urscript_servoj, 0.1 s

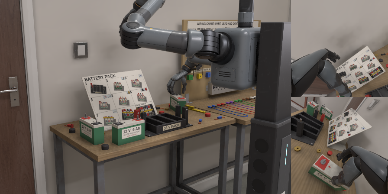R joints 35 51 -29 89 82 -68 -38, 621 -239 123, -1 0 -100, 47 88 0, 58, tips 17 13 124, 27 85 125, 6 89 125, -16 88 121. L joints 78 63 -41 111 71 -98 59, 587 151 481, 0 0 -100, -100 0 0, 96, tips 17 13 122, 29 -106 123, 6 -107 125, -18 -107 121. Torso joints 697. Base. Camera -695 1298 538, 71 -67 -22, -69 -72 0
servoj([0.6050, 0.8898, -0.4994, 1.5485, 1.4386, -1.1878, -0.6606]) # right
rq_move(102) # right
set_thumb([0.017, 0.013, 0.124]) # right
set_index([0.027, 0.085, 0.125]) # right
set_middle([0.006, 0.089, 0.125]) # right
set_ring([-0.016, 0.088, 0.121]) # right
servoj([1.3626, 1.1037, -0.7076, 1.9457, 1.2449, -1.7153, 1.0265]) # left
rq_move(0) # left
set_thumb([0.017, 0.013, 0.122]) # left
set_index([0.029, -0.106, 0.123]) # left
set_middle([0.006, -0.107, 0.125]) # left
set_ring([-0.018, -0.107, 0.121]) # left
set_torso([0.697])
set_base([0.000, 0.000, 0.0000])

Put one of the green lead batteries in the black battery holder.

servoj([0.5911, 0.8680, -0.5136, 1.5192, 1.4244, -1.1608, -0.6884]) # right
rq_move(86) # right
set_thumb([0.017, 0.007, 0.123]) # right
set_index([0.027, 0.087, 0.124]) # right
set_middle([0.006, 0.087, 0.125]) # right
set_ring([-0.017, 0.088, 0.121]) # right
set_base([0.000, 0.000, -0.0003])
